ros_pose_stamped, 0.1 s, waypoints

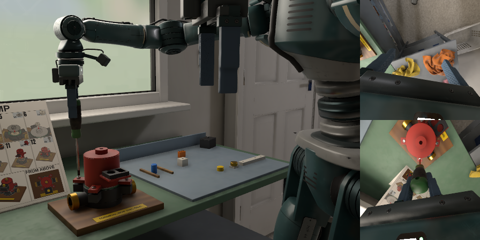R 608 -191 257, 0 0 -100, -5 100 0, 31. L 345 282 365, 0 0 -100, 0 100 0, 110. Base. Camera 451 739 393, -12 -98 -17, -99 13 0
right_pose: {position: {x: 0.6079, y: -0.1915, z: 0.2569}, orientation: {x: 0.026, y: -1.000, z: -0.002, w: 0.000}}
right_gripper: {position: 0.0309}
left_pose: {position: {x: 0.3453, y: 0.2822, z: 0.3648}, orientation: {x: 0.000, y: -1.000, z: 0.000, w: 0.000}}
left_gripper: {position: 0.1100}
base: {forward: 0.0000, left: 0.0000, turn_left: 0.000}

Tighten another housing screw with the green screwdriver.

right_pose: {position: {x: 0.6062, y: -0.1877, z: 0.2575}, orientation: {x: 0.493, y: -0.870, z: -0.001, w: -0.001}}
right_gripper: {position: 0.0219}
left_pose: {position: {x: 0.3452, y: 0.2824, z: 0.3644}, orientation: {x: 0.000, y: -1.000, z: 0.000, w: 0.000}}
base: {forward: 0.0001, left: -0.0003, turn_left: 0.000}
